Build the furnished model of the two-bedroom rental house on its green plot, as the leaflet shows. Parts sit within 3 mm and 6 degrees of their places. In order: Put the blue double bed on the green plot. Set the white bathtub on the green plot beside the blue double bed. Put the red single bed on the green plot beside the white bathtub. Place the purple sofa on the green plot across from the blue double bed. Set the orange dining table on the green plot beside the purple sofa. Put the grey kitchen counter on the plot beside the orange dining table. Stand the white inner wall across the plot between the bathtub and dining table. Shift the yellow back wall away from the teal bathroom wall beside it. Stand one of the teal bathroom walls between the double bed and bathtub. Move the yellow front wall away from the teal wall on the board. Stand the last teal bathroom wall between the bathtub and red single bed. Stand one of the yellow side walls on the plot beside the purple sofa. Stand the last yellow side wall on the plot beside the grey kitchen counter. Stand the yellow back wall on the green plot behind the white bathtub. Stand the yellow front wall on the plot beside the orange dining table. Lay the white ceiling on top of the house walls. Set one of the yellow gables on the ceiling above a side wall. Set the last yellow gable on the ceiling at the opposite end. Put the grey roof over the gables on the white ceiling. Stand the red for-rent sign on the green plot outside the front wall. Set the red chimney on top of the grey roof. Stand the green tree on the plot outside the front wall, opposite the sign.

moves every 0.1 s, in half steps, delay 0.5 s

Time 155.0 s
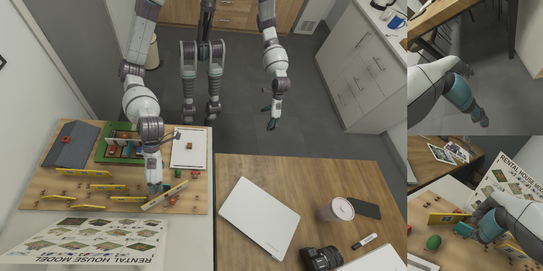C559 R471706313500600491499491400017t522539653i533577655m509577654e425679446 L630761445488598512477485596119t522514652i530370654m506370654e617665570

Rt500503500i500495500m500495500
Rt499503500i500494500m500495500
Rt500504499i500498499m499498499
Rt501515495i499494497m499495497
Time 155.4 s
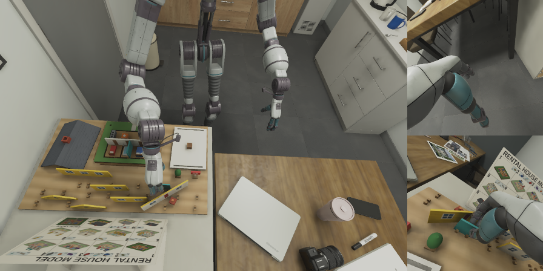C559 R471709313500600491499491400010t522542653i533573655m509573654e426679447 L630761445488598512477485596119t522514652i530370654m506370654e617665570

R500498500t503525490i498490495m499490494
R500478500t503526489i497488494m499488493
R498454502500498500500t503526490i497487495m499487494
R488432508498490500500t503525490
